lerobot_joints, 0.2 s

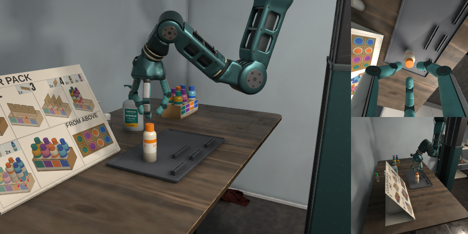R joints -38 8 120 -31 -100 -142, 392 176 154, 0 -1 -100, -97 23 0, 38, tips 0 -27 152, 23 13 152, -23 14 152. Torso joints 699. Base. Camera 3 1009 398, 34 -90 -27, -94 -35 1
{"j1.pos": -38.4, "j2.pos": 8.4, "j3.pos": 119.9, "j4.pos": -30.8, "j5.pos": -99.5, "j6.pos": -141.7, "grip.pos": 26, "thumb_x.pos": 0.0, "thumb_y.pos": -27.4, "thumb_z.pos": 152.3, "index_x.pos": 23.3, "index_y.pos": 13.5, "index_z.pos": 152.3, "middle_x.pos": -23.5, "middle_y.pos": 13.5, "middle_z.pos": 152.5, "t1.pos": 698.7, "forward.pos": 0.0, "left.pos": 0.0, "turn_left.pos": 0.0}

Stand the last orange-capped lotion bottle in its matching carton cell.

{"j1.pos": -38.4, "j2.pos": 7.3, "j3.pos": 118.1, "j4.pos": -30.6, "j5.pos": -97.1, "j6.pos": -140.2, "grip.pos": 26, "thumb_x.pos": 0.0, "thumb_y.pos": -27.8, "thumb_z.pos": 152.3, "index_x.pos": 23.5, "index_y.pos": 13.4, "index_z.pos": 152.3, "middle_x.pos": -23.6, "middle_y.pos": 13.5, "middle_z.pos": 152.4, "t1.pos": 698.7, "forward.pos": -0.1, "left.pos": 0.0, "turn_left.pos": 0.0}
